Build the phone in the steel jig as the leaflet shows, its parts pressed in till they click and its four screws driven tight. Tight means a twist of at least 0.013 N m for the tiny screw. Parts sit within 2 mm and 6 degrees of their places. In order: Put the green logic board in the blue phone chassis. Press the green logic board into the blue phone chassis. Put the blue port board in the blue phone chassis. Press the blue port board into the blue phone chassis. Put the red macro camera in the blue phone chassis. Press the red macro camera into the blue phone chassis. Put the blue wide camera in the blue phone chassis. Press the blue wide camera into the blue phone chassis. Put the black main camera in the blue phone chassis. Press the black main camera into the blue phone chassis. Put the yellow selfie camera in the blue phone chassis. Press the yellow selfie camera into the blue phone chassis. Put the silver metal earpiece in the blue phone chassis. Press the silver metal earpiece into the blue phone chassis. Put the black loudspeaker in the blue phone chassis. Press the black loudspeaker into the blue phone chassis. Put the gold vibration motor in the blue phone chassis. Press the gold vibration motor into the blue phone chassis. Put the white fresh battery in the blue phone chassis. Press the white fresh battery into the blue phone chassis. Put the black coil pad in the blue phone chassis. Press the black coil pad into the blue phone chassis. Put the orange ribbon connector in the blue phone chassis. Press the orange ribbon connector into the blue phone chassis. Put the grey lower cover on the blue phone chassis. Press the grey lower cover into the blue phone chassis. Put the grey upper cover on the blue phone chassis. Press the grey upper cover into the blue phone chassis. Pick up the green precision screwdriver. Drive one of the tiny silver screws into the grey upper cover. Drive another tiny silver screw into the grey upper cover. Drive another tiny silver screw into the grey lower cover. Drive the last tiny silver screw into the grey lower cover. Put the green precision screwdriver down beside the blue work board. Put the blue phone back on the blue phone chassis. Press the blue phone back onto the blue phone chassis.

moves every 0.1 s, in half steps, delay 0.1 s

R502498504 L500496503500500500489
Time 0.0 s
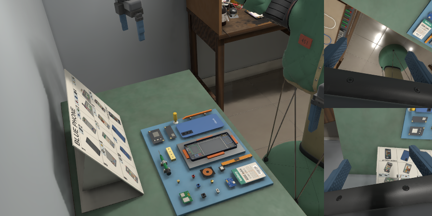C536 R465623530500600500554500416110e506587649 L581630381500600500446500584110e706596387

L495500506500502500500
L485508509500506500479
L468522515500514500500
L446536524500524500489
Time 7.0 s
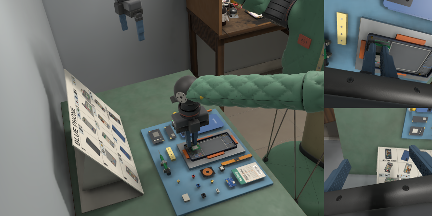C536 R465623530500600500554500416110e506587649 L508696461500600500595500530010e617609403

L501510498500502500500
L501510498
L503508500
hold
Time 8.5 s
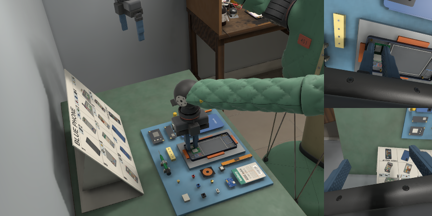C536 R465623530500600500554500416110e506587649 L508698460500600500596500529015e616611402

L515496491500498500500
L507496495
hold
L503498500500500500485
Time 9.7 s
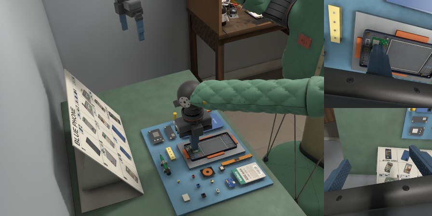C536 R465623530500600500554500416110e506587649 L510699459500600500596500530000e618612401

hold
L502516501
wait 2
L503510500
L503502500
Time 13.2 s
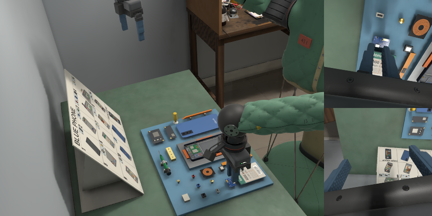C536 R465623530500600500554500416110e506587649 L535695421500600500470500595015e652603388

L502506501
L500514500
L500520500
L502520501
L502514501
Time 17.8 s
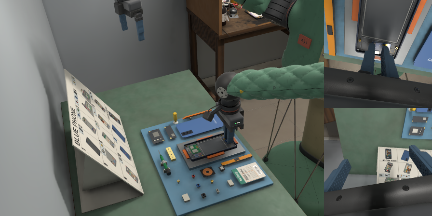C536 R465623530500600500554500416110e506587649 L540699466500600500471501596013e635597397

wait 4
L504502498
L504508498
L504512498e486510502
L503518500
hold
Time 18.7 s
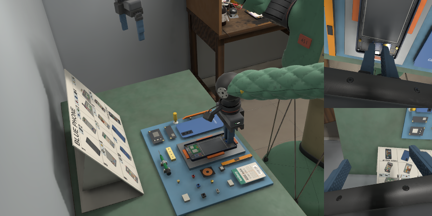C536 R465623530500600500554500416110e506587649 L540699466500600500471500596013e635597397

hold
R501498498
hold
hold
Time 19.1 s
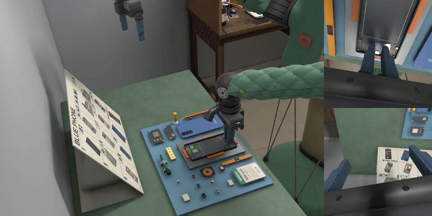C536 R465623530500600500554500416110e506587649 L540699466500600499471500596013e635597397

L503512500
L502508501
L500506500500498500500
L501506498500496500500
L501508498500500500500
L501508496502504501500
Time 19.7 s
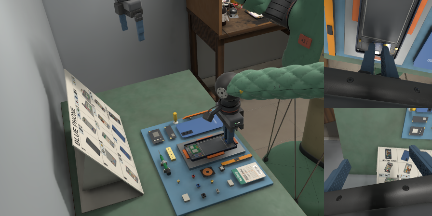C536 R465623530500600500554500416110e506587649 L539699466500600500470500595013e635597397

L504508495
L504508495500498500500
L505508497
L506508499499496502500
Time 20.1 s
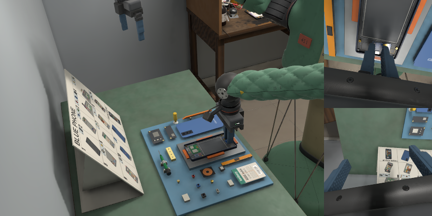C536 R465623531500600500554500416110e506587649 L539699466500600500471500596013e635597397

L506508499499500502500
L504508501498506499500
L504508501498502499500
L502508501500498500500
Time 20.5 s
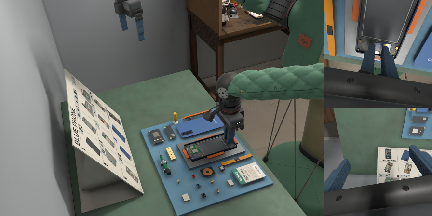C536 R465623530500600500554500416110e506587649 L540699466500600500472500596013e635597397

L503508500
L504512498
L504516498
L504520498
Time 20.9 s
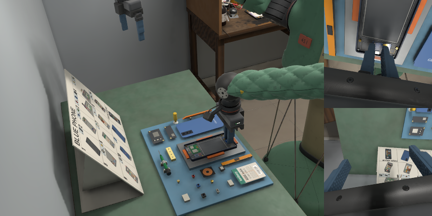C536 R465623530500600500554500416110e506587649 L540699466500600500471500596013e635597397

hold
hold
L504510498e486506505
L503500500500500500503
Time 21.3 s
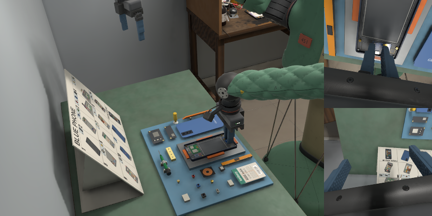C536 R465623530500600500554500416110e506587649 L540699466499600500471500596013e635598397

L502486501
L500474503500500500507
L501472506
L499482507
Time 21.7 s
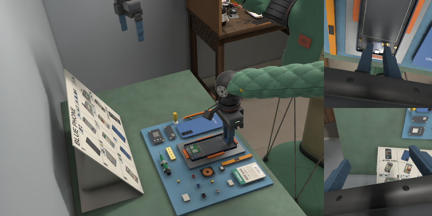C536 R465624530500600500554500416110e506587649 L539697466500600500471500596020e636596397

hold
hold
hold
hold
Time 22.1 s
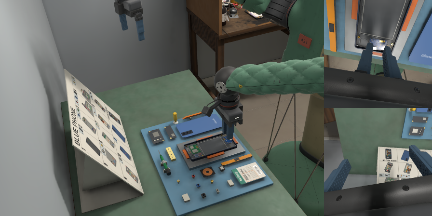C536 R465623530500600500554500416110e506587649 L539695467500600500471500596020e635595398

hold
hold
L503500500500498500497
L504504498500494500500
L505508497500490500497
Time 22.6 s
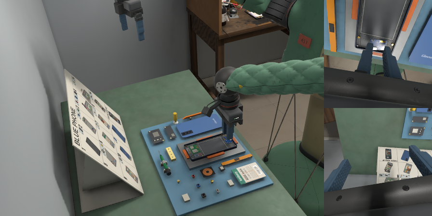C536 R465623530500600500554500416110e506587649 L539695467500600500470500595016e635595398

L507510495500488500500
L507508495500488500500
L505506497500490500500e490506503
L504504498500490500500e490504503
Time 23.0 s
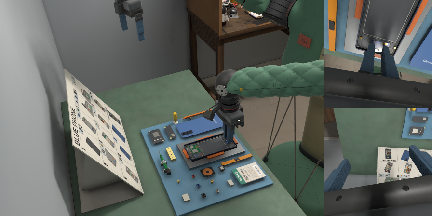C536 R465623530500600500554500416110e506587649 L539697466500600500463500593013e635596398

L504502498e492508501
L504504498500496500500e490510500
L503508500
L503510500
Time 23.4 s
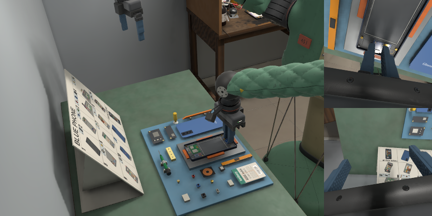C536 R465623531500600500554500416110e506587649 L540698466500600500458500591013e635595398

L503510500502502501500
L503510500502506501500
L503502500500510500500
L503502500500512500500
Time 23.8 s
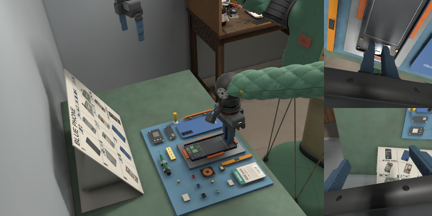C536 R465623530500600500554500416110e506587649 L539699466500600500459500591013e635596398

L504502501500512500500
L504502501500512500500
L503502500500510500500
L503504500500506500500
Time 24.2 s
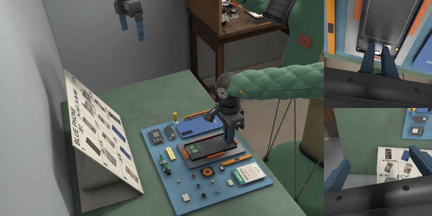C536 R465623530500600500554500416110e506587649 L539699466500600500468500595013e635597397

L503506500
L503512500
L503516500
hold
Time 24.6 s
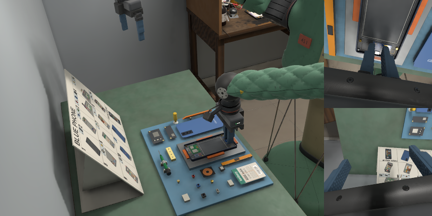C536 R465623530500600500554500416110e506587649 L539699466500600500470500595013e635597397

hold
hold
hold
hold
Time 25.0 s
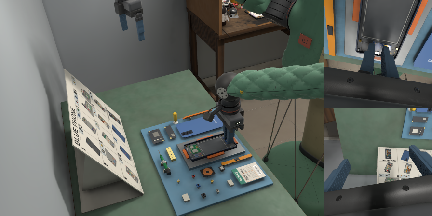C536 R465623530500600500554500416110e506587649 L539699466500600500470500595013e635597397

L503506500
L503496500500502500503e493502502
L502484501500502500503e495496503
L502472504500500500503e496494505
L502474507e493496505
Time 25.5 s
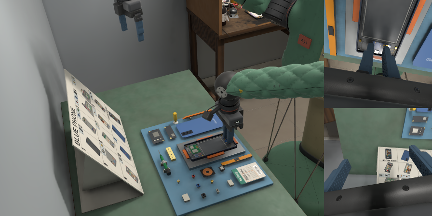C536 R465624530500600500554500416110e506587649 L539698466500600500471500596016e635596398

L499482507
hold
hold
hold
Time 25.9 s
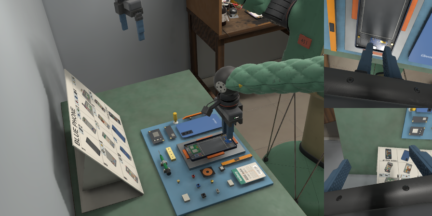C536 R465623530500600500554500416110e506587649 L539695467500600500470500596019e635594398

hold
hold
L503500500500502500497
L504504498500502500494
L505508497502502501500
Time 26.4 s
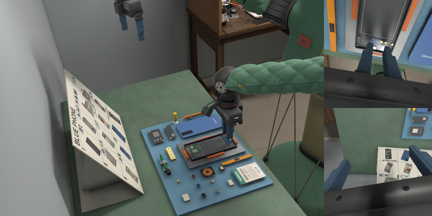C536 R465623530500600500554500416110e506587649 L539695467500600500471500596019e635594398

L505510494500504503500
L505510494499506502500
L505506497
L504504498500504500500
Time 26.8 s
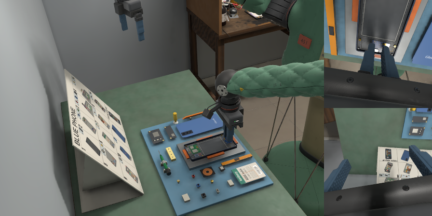C536 R465623530500600500554500416110e506587649 L539697466499600500474500597013e636596397

L504502498
L504506498
L503508500
hold
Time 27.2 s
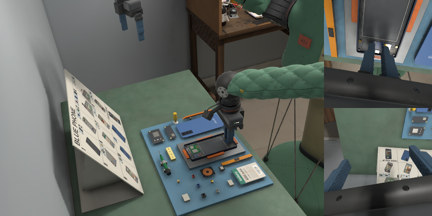C536 R465623530500600500554500416110e506587649 L539699466500600500476500597013e636597397

hold
L503502500500498500500
L503502500500494500500
L503500500500492500500
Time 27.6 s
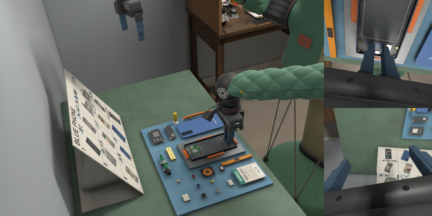C536 R465623530500600500554500416110e506587649 L539699466500600500474500597013e635597397

L503502500500494500500
L503504500500496500500
L503506500
L503510500
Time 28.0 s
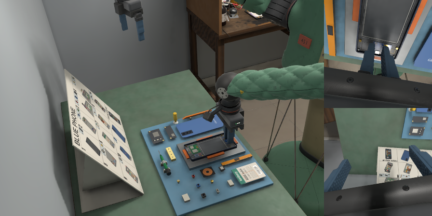C536 R465623530500600500554500416110e506587649 L540699466500600500471500596013e635597397

L503514500
L503516500
hold
hold
L503506500e489506501
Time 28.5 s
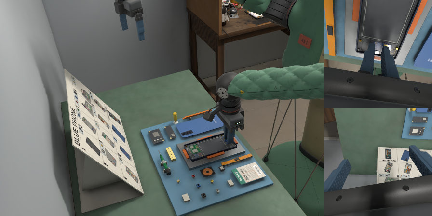C536 R465623530500600500554500416110e506587649 L540699466499600500471500596013e635598397

L503496500500500500503e492500504
L502484501500500500503e495498503
L499470504500500500506e495496503
L499470507e492496504
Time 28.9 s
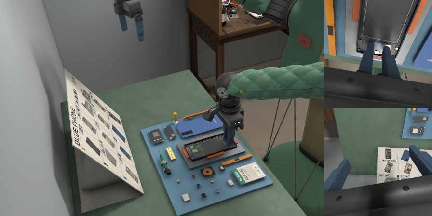C536 R465624530500600500554500416110e506587649 L539698466500600500471500596016e635596398

L501482506e489500504
L500492503
hold
hold
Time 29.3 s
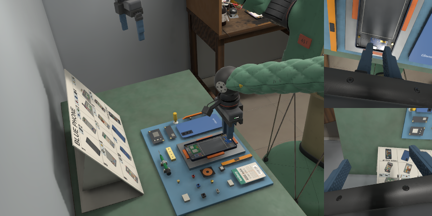C536 R465623530500600500554500416110e506587649 L539695467500600500471500596019e635594398

hold
hold
L504502498500500500497
L504506498
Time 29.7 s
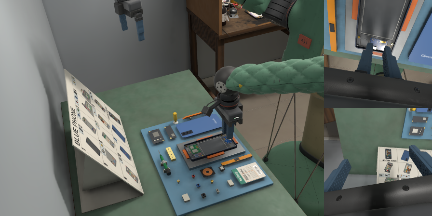C536 R465623530500600500554500416110e506587649 L539695467500600500471500596019e635594398

L505508497500498500500
L507510495502498501497
L507510495
L505508497500498500500
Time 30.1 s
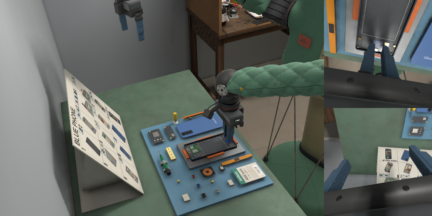C536 R465623530500600500554500416110e506587649 L539697466500600500470500595013e636596398

L504504498
L503502500
L503504500
L503508500
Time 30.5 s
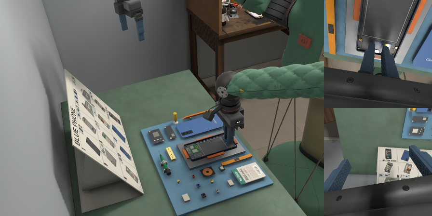C536 R465623530500600500554500416110e506587649 L539698466500600500469500595013e635596397

hold
hold
hold
L504502498500502500500
hold
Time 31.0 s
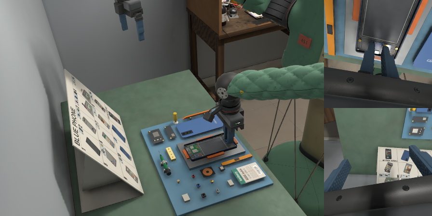C536 R465623530500600500554500416110e506587649 L539699466500600500469500595013e635597397

L504502498500502500500
L503504500
L503506500
L503512500
L503516500
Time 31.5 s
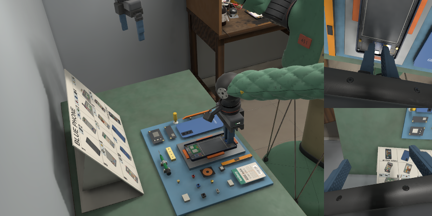C536 R465623530500600500554500416110e506587649 L540699466500600500470500596013e635597397

hold
hold
hold
L504504498
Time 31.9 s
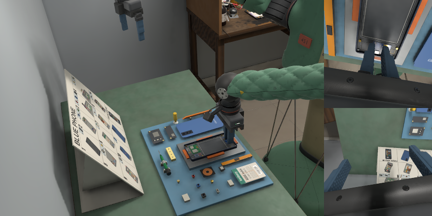C536 R465623530500600500554500416110e506587649 L540700466500600500470500596013e635598397

L502492497e495498503
L499476494
L495460491
L483460479
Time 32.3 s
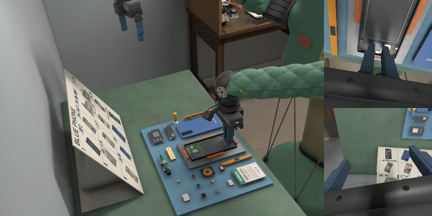C536 R465624530500600500554500416110e506587649 L539697465500600500470500596013e636596397

L469468465
L453480450500502500500e480512502
L441488439e473516505
L436494432499502502500e468524505
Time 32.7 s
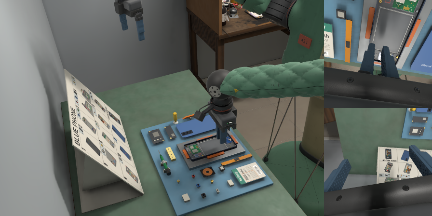C536 R465623530500600500554500416110e506587649 L530691456500600500471500596013e636596397

L434498428499502502503e466530504
L436498432e461528508
L439498435500502500500e457530509
L448500444e460530509
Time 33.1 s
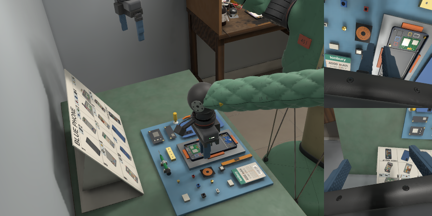C536 R465623530500600500554500416110e506587649 L515691441500600500472500596016e631599398

L455504450499502502500e463528509
L466510463e465528508
L475514473e468528508
L487512485
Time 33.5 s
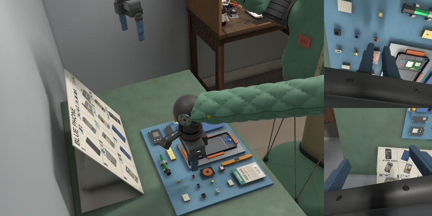C536 R465623530500600500554500416110e506587649 L506693431500600500474500596016e625603400

L498508493
L504504498
hold
L503498500
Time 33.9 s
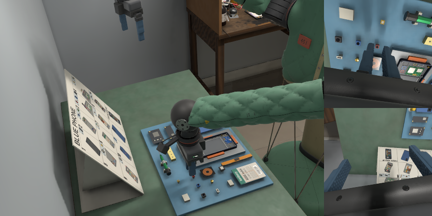C536 R465623530500600500554500416110e506587649 L505695430500600500474500596016e624605400

hold
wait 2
L503506500
L503514500500498500500
L503520500500496500500
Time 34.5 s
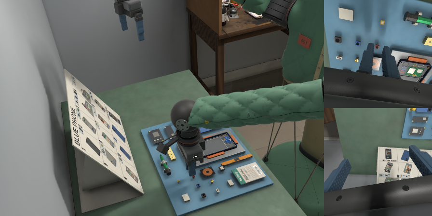C536 R465623530500600500554500416110e506587649 L504696430500600500474500596016e624606400

L501520498500496500500
L503514500
L503508500
hold
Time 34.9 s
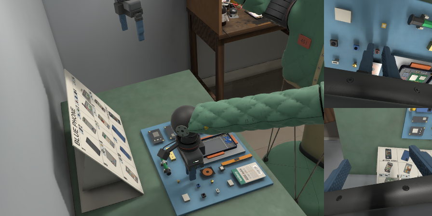C536 R465623530500600500554500416110e506587649 L504700430500600500471500596016e623608399

L503500500
L503498500502500501484
hold
hold
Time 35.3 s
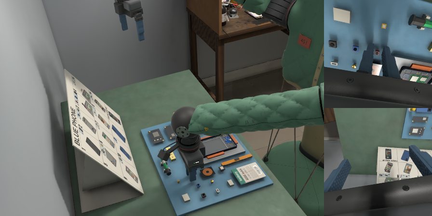C536 R465623530500600500554500416110e506587649 L504701430500600500471500596016e623609399

hold
hold
hold
L503486500e485498509
L503474502e488494509
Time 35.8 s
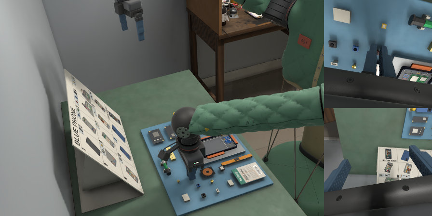C536 R465623530500600500554500416110e506587649 L504701430500600501471499596007e623609399

L506462512
L511458524
L518464542
L522480556
